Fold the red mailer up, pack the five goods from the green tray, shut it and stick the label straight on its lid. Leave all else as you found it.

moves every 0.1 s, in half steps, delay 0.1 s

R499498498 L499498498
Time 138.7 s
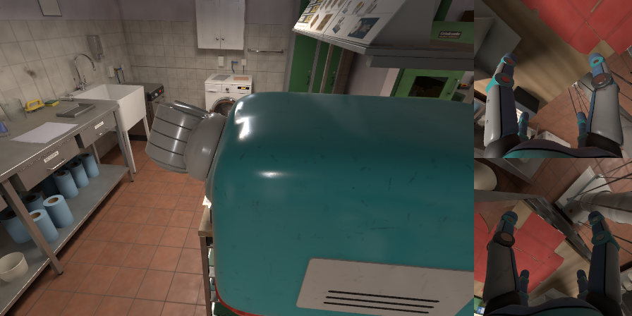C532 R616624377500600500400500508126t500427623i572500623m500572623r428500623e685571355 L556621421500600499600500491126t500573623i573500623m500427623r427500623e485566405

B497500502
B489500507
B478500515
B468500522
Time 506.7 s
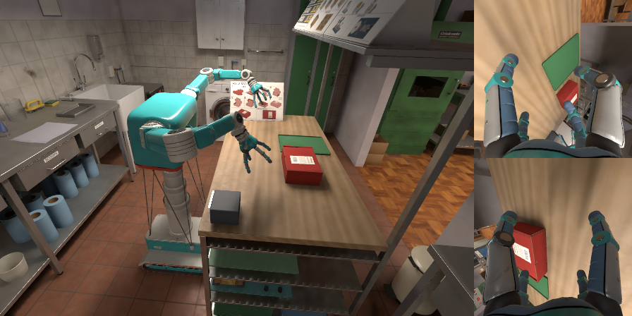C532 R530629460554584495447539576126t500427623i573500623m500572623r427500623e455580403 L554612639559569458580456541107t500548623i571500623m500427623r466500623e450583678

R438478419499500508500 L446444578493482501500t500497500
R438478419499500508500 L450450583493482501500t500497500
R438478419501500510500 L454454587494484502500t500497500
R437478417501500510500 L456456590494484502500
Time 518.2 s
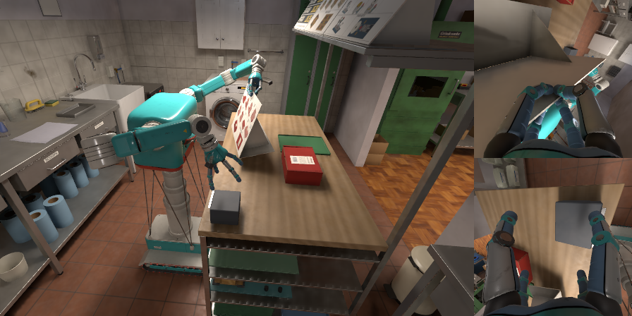C532 R499620420543590496442530576126t500427623i573500623m500572623r427500623e410580394 L530584555481565427582470451003t500510621i508500623m500493622r495500622e496580643

L502506411500510500500i465496467m501533470r533496468
L505506411499508498500i465496467m501533470r533496468
L507508410499508498500i465496467m501533470r533496468
L507508410500510500500i465496467m501533470r533496468
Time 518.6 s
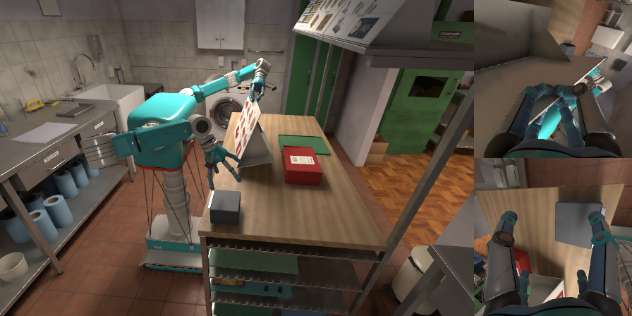C532 R499620420543590496442530576126t500427623i573500623m500572623r427500623e410580394 L531586537476565428578469446003t500510621i508500623m500493622r495500622e502580630

L507508410500510500500i465496467m501533470r533496468
L508508411500508500500i465495467m501533469r533496468
L506510415500508500500i465495467m501533470r533495468
L504526428500506500500t500488493i465495467m501533470r533495468
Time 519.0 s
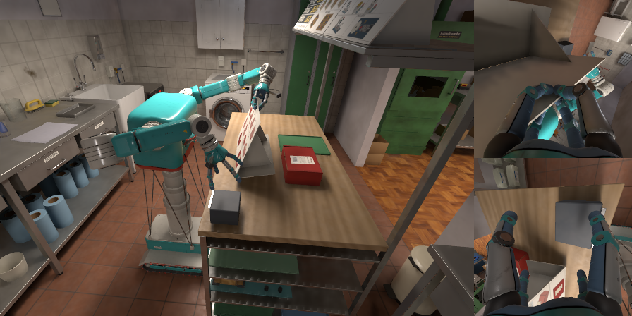C532 R499620420543590496442530576126t500427623i573500623m500572623r427500623e410580394 L533589517470566431574470440003t500510621i508500623m500493622r495500622e506580610

L504540446500504500500i465495467m501533470r533495468
L502540475i465495467m501533469r533495468
L502530493i465495467m501533470r533495468
L514520501i465495467m501533469r533495468
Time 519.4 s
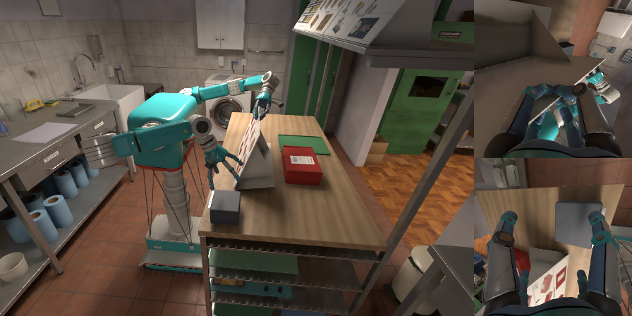C532 R499620420542590496442530576126t500427623i573500623m500572623r427500623e410580394 L533597508468566431572470438003t500510621i508500623m500493622r495500622e507583598

L528516499500498500500i465495467m501533470r533495468
L534516497500496500500i465495467m501533470r533495468
L533518498i465495467m501533470r532495468
L530518498500498497500i465495467m501533469r532495468
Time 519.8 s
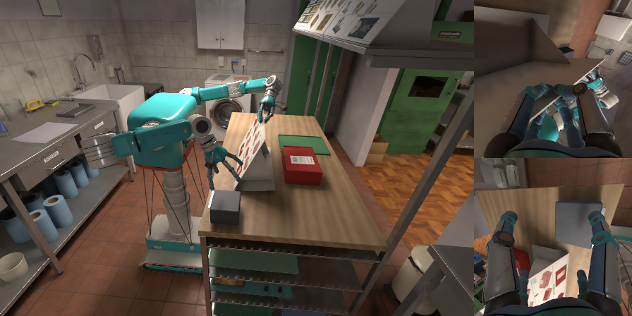C532 R499620420543590496442530576126t500427623i573500623m500572623r427500623e410580394 L540601507469565430574470440005t500511621i508500623m500493622r495500622e507586595

L524516498500498497500i464495467m501533470r532495469
L514510498t500486491i464495466m501533469r531495469
L502506499502500496500i464495467m501533470r531495470
Li464495467m501533470r531495470
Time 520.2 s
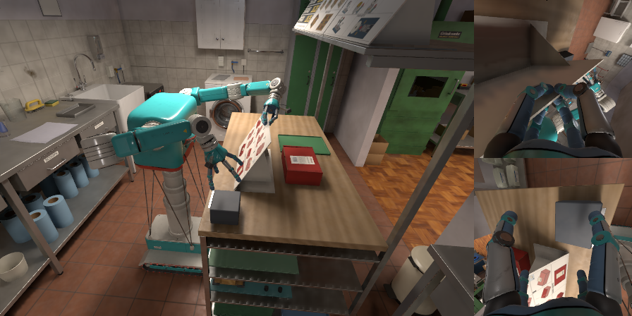C532 R499620420543590496442530576126t500427623i573500623m500572623r427500623e410580394 L544603507470564430575470441006t500512622i508500623m500493622r496500622e506587589

Lt500483489i464494466m501533469r530500471
Lt500487492i469497475m501527478r525500480
Lt500496498i489497494m500510494r509500494
L499504498t500501500i501500500m500499500r499500500
Lt500502500i502500500m500498500r498500500
Lt500504500i503500500m500497500r497500500
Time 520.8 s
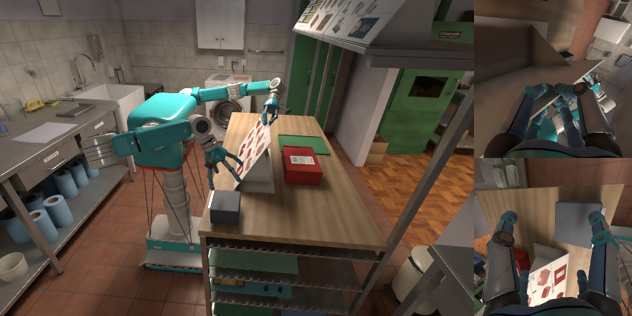C532 R499620420543590496442530576126t500427623i573500623m500572623r427500623e410580394 L545604507470564430575470441009t500513622i509500624m500491623r494500622e507587590

Lt500504500i504500499m500497499r497500499
Lt500514501i517500499m500484500r482500500
Lt500525500i523500499m500472499r474500500
Lt500530500i528500500m500468500r469500501
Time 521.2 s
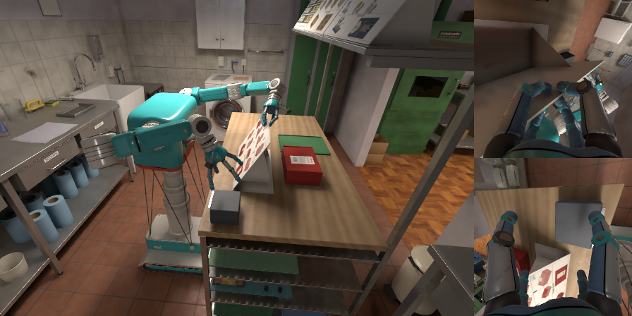C532 R499620420543590496442530576126t500427623i573500623m500572623r427500623e410580394 L544604507471565430574469440019t500519622i514500623m500487622r489500622e507587590

Lt500520500i523500501m500476501r475500501
Lt500507500i514500500m500487500
Li507500500m500495500
Lm500499500
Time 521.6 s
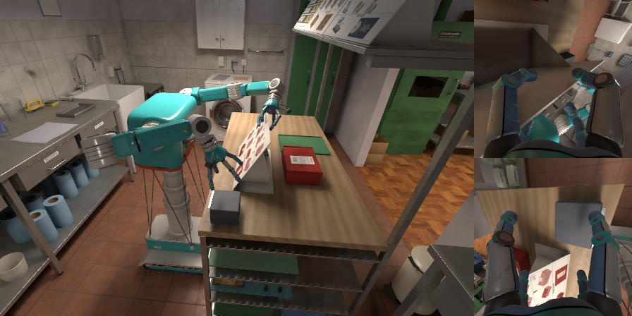C532 R499620420543590496442530576126t500427623i573500623m500572623r427500623e410580394 L544604507471565430574469440076t500546623i542500623m500457623r459500623e507587590

hold
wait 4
L500496503
L504482517
L509466535
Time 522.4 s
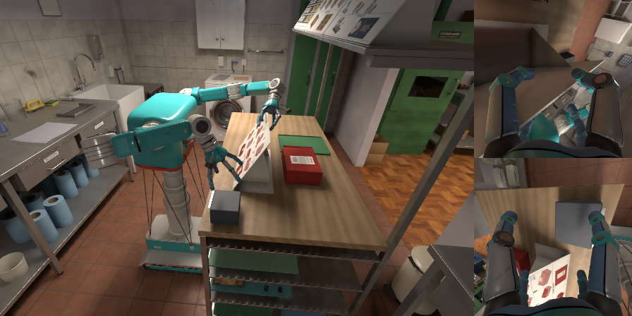C532 R499620420543590496442530576126t500427623i573500623m500572623r427500623e410580394 L544604507471565430574469440076t500545623i544500623m500456623r456500623e507587590

L513450552
L512442566
L499444575
L481454579
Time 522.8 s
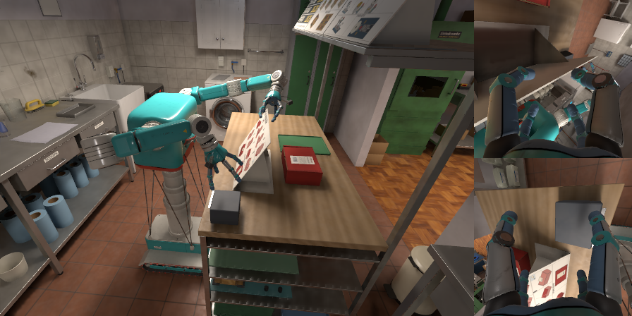C532 R499620420543590496442530576126t500427623i573500623m500572623r427500623e410580394 L548595518471565430574469441076t500545623i544500623m500456623r456500623e506582594

L464468584e498490608
L451476582e490490611
L446480578
L449482573
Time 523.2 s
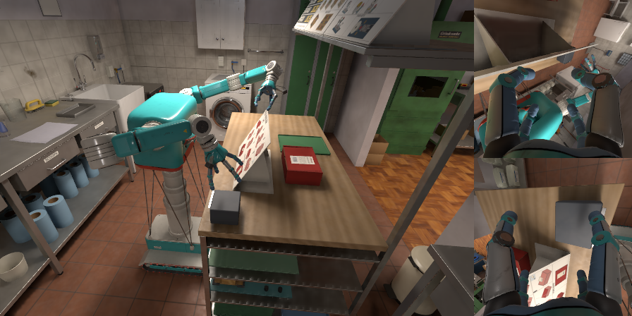C532 R499620420543590496442530576126t500427623i573500623m500572623r427500623e410580394 L541587536471565430574469441076t500545623i544500623m500456623r456500623e505579616

L468488546
hold
hold
hold
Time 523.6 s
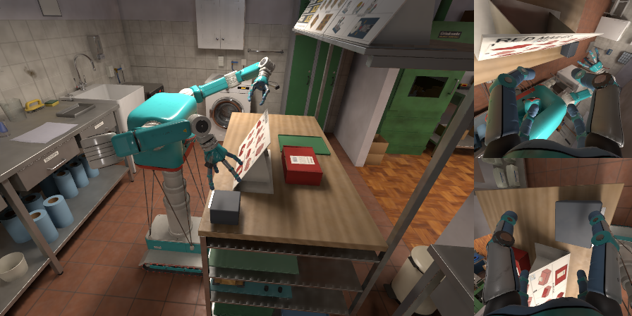C532 R499620420543590496442530576126t500427623i573500623m500572623r427500623e410580394 L534585546471565430574469441076t500545623i544500623m500456623r456500623e502580629

hold
hold
hold
hold
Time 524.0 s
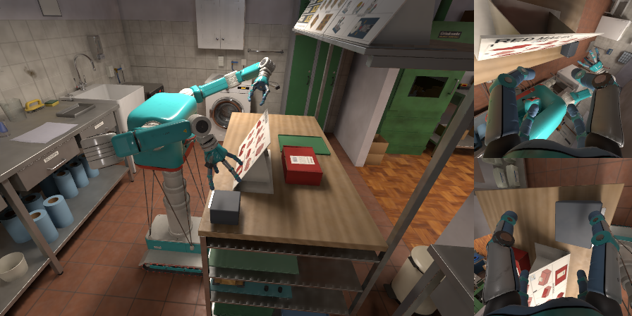C532 R499620420543590496442530576126t500427623i573500623m500572623r427500623e410580394 L534585546471565430574469440076t500545623i544500623m500456623r456500623e502580629

hold
hold
hold
hold
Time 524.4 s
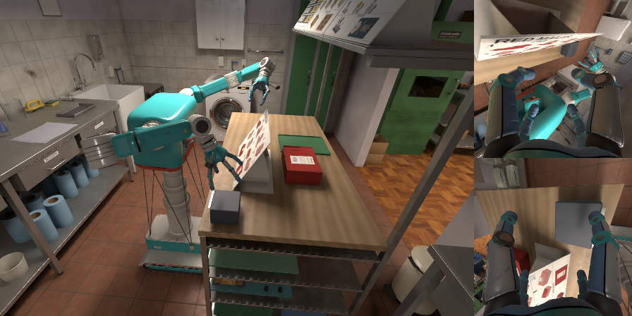C532 R499620420543590496442530576126t500427623i573500623m500572623r427500623e410580394 L534585546471565430574469440076t500545623i544500623m500456623r456500623e502580629

hold
hold
hold
hold
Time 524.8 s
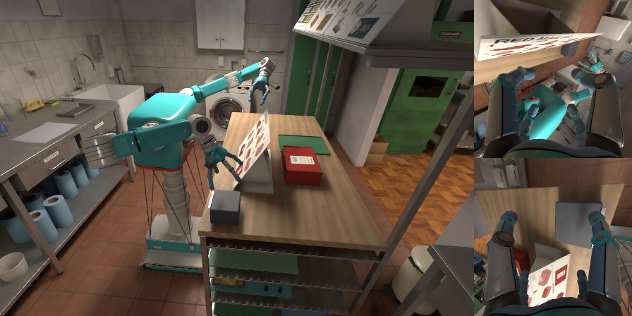C532 R499620420543590496442530576126t500427623i573500623m500572623r427500623e410580394 L534585546471565430574469440076t500545623i544500623m500456623r456500623e502580629

done
